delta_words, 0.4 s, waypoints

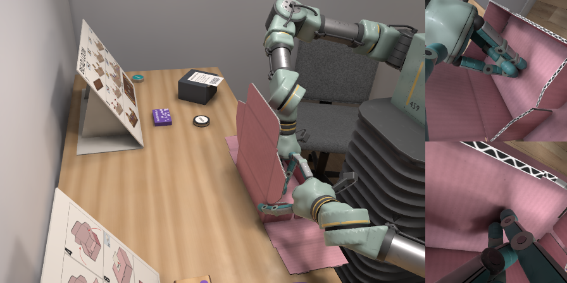R 201 651 746, 3 97 -24, 15 -24 -96, 25, tips 0 34 130, 8 10 155, -14 7 155. L 217 582 673, -16 37 91, 90 43 -2, 142, tips 0 91 141, 56 -33 150, -81 -48 139. Base. Camera 675, 2 57 82, 100 -4 0

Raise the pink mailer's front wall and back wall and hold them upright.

R right 1 down 18 away 1 tipaway 0 close 2t500500500i505503501m502498499 L right 1 down 1 away 1 tipaway 0 close 7t502488505i500500500m514518508 B500500500
